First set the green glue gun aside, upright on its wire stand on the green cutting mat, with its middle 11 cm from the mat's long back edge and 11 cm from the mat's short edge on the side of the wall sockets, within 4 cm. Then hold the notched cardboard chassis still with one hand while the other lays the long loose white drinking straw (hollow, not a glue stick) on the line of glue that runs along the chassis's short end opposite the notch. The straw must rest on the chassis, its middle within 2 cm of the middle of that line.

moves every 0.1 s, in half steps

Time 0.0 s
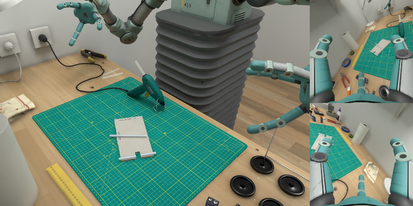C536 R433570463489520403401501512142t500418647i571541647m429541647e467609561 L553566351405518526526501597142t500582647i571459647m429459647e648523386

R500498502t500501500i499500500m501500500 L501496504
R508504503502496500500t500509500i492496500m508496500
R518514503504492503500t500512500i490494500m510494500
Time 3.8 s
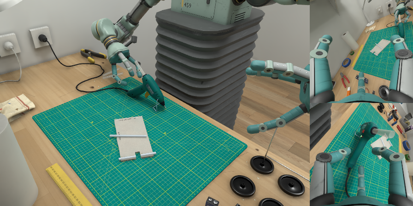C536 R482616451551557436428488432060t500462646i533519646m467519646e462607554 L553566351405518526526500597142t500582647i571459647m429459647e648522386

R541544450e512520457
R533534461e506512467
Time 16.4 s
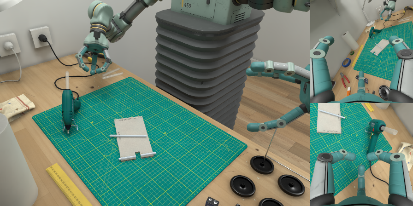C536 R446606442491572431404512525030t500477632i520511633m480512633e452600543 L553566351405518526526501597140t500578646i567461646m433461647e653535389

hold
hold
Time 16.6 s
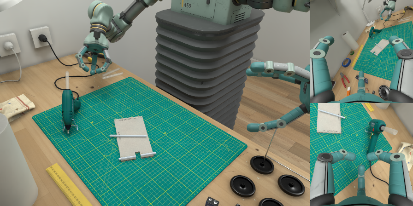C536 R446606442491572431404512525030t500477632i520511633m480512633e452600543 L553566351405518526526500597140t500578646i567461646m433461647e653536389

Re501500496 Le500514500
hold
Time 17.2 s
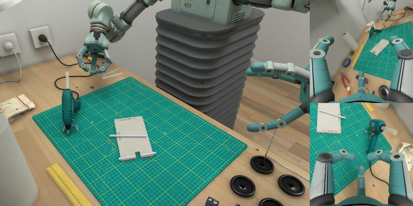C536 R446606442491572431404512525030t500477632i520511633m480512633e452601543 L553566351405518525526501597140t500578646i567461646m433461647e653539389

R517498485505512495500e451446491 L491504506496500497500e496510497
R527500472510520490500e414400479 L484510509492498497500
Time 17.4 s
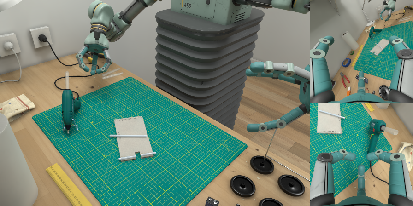C536 R447606441491572431404513527030t500477632i520511633m480512633e450599543 L553566351405519525526501597140t500578646i567461646m433461647e653540389

R533504461515530486500e397366453 L472520511487498494500
R534508455517534483500e403354428 L459532515481496491500
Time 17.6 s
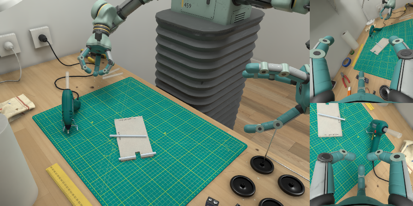C536 R450606438488575435407515533030t500477632i520511633m480512633e442589540 L551568352405520524525503597140t500578646i567461646m433461647e653541389

R535510451520538481500e426366402 L446542519476496488500
R536510447520540479500e456392384 L437552523472494485500
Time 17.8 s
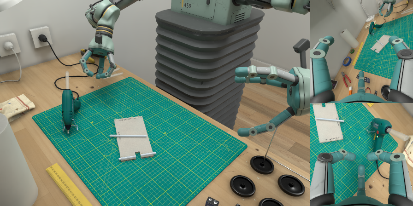C536 R452607434486579440412517543030t500477632i520511633m480512633e435578533 L547571353406525522525508597140t500578646i567461646m433461647e652540388

R538508444520542479500e482426373 L430558526468494484500
R541506440520542479500e501448370 L426562527466494484500
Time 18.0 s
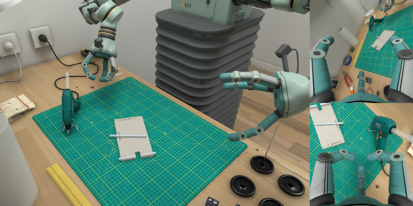C536 R455608430484583446418519554030t500477632i520511633m480512633e433571524 L542576354407531518524515596140t500578646i567461646m433461647e650539387

R543506439520542479500e516458367 L424562527464494484500
R543506439520542481500e523460372 L422562527465494482500
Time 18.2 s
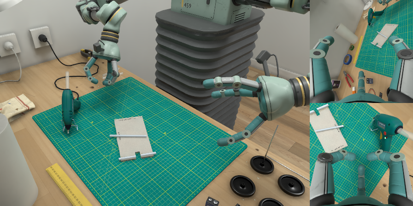C536 R458609425483586453426521564030t500477632i520511633m480512633e434567513 L536582356408536514523523595140t500578646i567461646m433461647e647538384

R543506439520542481500e530458375 L422562527465494482500
R543506439520542481500e535460382 L422562527467494482500
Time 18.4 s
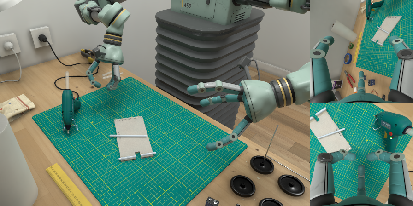C536 R462610420482590460435520573030t500477632i520511633m480512633e436564504 L530587358410542509523530593140t500578646i567461646m433461647e643537381

R542506436520542479500e540460389 L422562527466494484500
R542506436520542479500e548464393 L424560527464494484500
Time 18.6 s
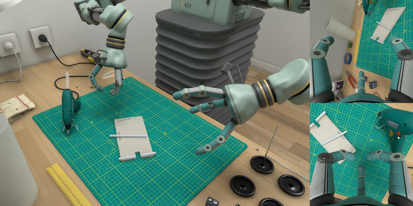C536 R465611415483593467445519581030t500477632i520511633m480512633e439561495 L524593359412547503523537590140t500578646i567461646m433461647e637535377

R542506436520542479500e553464396 L424560527464494485500e376454445
R541506438520540481500e558468401 L422560525464492484500e365466450
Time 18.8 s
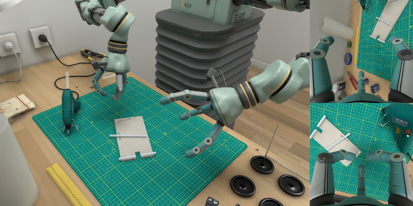C536 R469612410485595474456517588030t500477632i520511633m480512633e443558487 L517598361414551498524544586140t500578646i567461646m433461647e628531372

R541506438520540481500e566474404 L423562521468492484500e369492460
R541506438520542481500 L428560516474494485500e382512467
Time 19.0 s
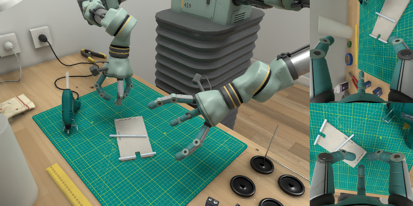C536 R472613405487597481467514593030t500477632i520511633m480512633e447555479 L511603362416554491524551583140t500578646i567461646m433461647e617529369

R542508436520542481500 L433556510480496488500e399530476
R544510437520542481500 L436548505485498493500e414538483
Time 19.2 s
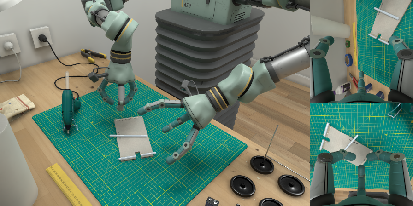C536 R475613400491599488479510597030t500477632i520511633m480512633e453554472 L506608363418556487525555580140t500578646i567461646m433461647e609531366

R541522442518538481500 L439544501491498496500e425544487
R535536451515534484500 L443538500
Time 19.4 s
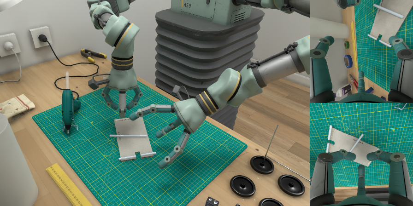C536 R479615395495600495490505599030t500477632i520511633m480512633e460554466 L501612363419557485526557578140t500578646i567461646m433461647e603534365

R526548466510524488500 L451532499
R516548480505516493500 L462524499e466536498
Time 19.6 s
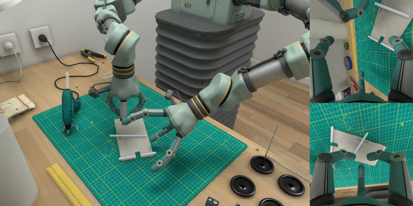C536 R481619392499600499498501600030t500477632i520511633m480512633e467556462 L496615362419557484526558578140t500578646i567461646m433461647e598537365

R507538493 L474514499498500500500e476530500
Le492524501
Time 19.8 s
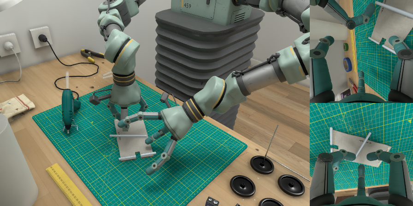C536 R482622391500600500501500600030t500477632i520511633m480512633e470558460 L494617362420557484526558578140t500578646i567461646m433461647e596539365

R500508502500500500500 L494500501
hold
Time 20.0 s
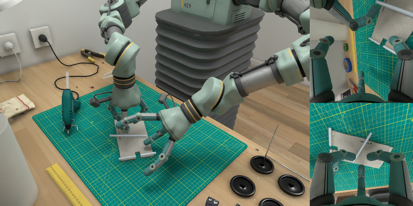C536 R482624390500600500502500600030t500477632i520511633m480512633e470559460 L493617362420557484526558577140t500578646i567461646m433461647e596540365

hold
hold
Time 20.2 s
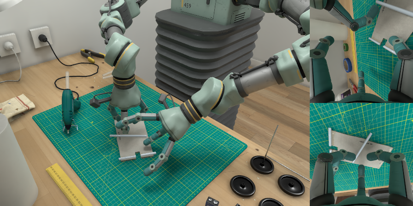C536 R482624390500600500501500600030t500477632i520511633m480512633e470559460 L493617362420557484526558577140t500578646i567461646m433461647e596541365

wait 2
R501496504
R501496506 L501494504
L501492504
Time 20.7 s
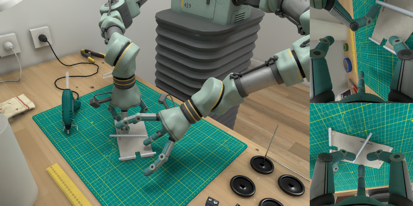C536 R482624390500600500501500600030t500477632i520511633m480512633e470559460 L493617362420557484526558577140t500578646i567461646m433461647e596541365

hold
hold
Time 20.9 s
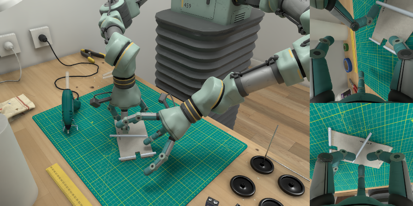C536 R482624391500600500501500600030t500477632i520511633m480512633e470559460 L493617362420557484526558577140t500578646i567461646m433461647e596540365

hold
R501514504 L500510502500498500500
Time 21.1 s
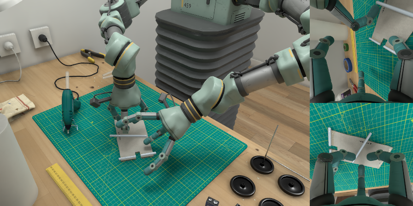C536 R482624391500600500501500600030t500477632i520511633m480512633e470559460 L493617362420557484526558577140t500578646i567461646m433461647e596540365

R501530504500498500500 L500520500e498528502
R503546507500496500500 L500528500e502536502
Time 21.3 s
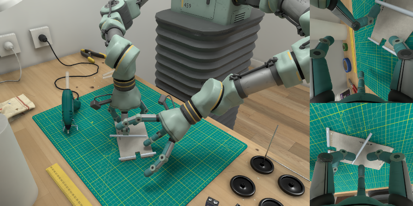C536 R482627391500600500501500600030t500477632i520511633m480512633e471560460 L493619362420557483525558577140t500578646i567461646m433461647e596542365

R501552506500494502500 L500526500e504534503
R501548506 Le502524502
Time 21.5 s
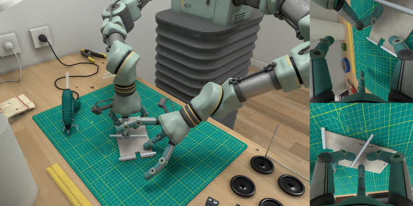C536 R482631391500600500500500600030t500477632i520511633m480512633e472562460 L493621362420557483525558578139t500578647i567461646m433461647e597545365

R501538504 L502508502
R501524504 L502506502
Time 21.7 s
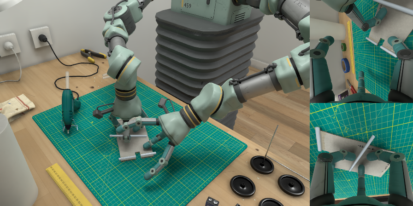C536 R482634391500600500499500600030t500477632i520511633m480512633e473564461 L493621362420557484525558578138t500576647i567461646m433461647e597546365

R500512502498500500500
Lt500503500
